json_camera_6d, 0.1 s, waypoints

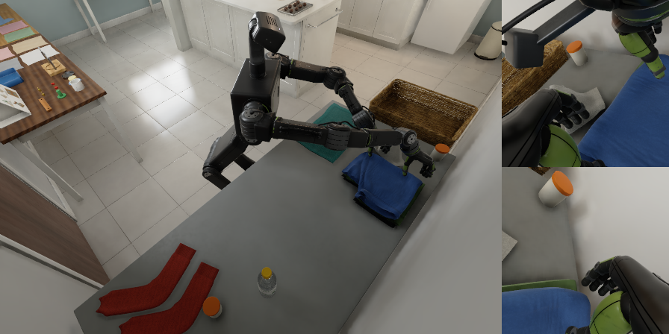R 716 25 1106, 7 82 57, 100 -8 -2, 60, tips 15 10 124, 21 84 126, 4 84 125, -13 84 121, -28 87 110. L 601 -69 1192, 12 77 62, -97 24 -10, 60, tips 15 -9 124, 21 -84 125, 4 -84 125, -12 -84 122, -28 -86 109. Base. Camera 1822, -6 -63 -78
{"right": {"position": [0.716, 0.025, 1.106], "rotation": [-0.029, -0.570, 0.821, 0.997, -0.077, -0.018], "gripper": 0.060, "thumb": [0.015, 0.010, 0.124], "index": [0.021, 0.084, 0.126], "middle": [0.004, 0.084, 0.125], "ring": [-0.013, 0.084, 0.121], "little": [-0.028, 0.087, 0.110]}, "left": {"position": [0.601, -0.069, 1.192], "rotation": [0.227, 0.588, -0.776, -0.966, 0.238, -0.102], "gripper": 0.060, "thumb": [0.015, -0.009, 0.124], "index": [0.021, -0.084, 0.125], "middle": [0.004, -0.084, 0.125], "ring": [-0.012, -0.084, 0.122], "little": [-0.028, -0.086, 0.109]}, "base": [0.000, 0.000, 0.000]}

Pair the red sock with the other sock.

{"right": {"position": [0.651, -0.009, 1.039], "rotation": [0.095, -0.664, 0.742, 0.994, 0.020, -0.109], "gripper": 0.060, "thumb": [0.015, 0.009, 0.124], "index": [0.021, 0.084, 0.126], "middle": [0.004, 0.086, 0.125], "ring": [-0.013, 0.084, 0.121], "little": [-0.028, 0.087, 0.110]}, "left": {"position": [0.562, -0.115, 1.134], "rotation": [0.060, 0.679, -0.732, -0.995, 0.102, 0.014], "gripper": 0.060, "thumb": [0.015, -0.009, 0.124], "index": [0.021, -0.084, 0.125], "middle": [0.004, -0.083, 0.125], "ring": [-0.012, -0.084, 0.121], "little": [-0.028, -0.086, 0.109]}, "base": [0.000, 0.000, 0.000]}
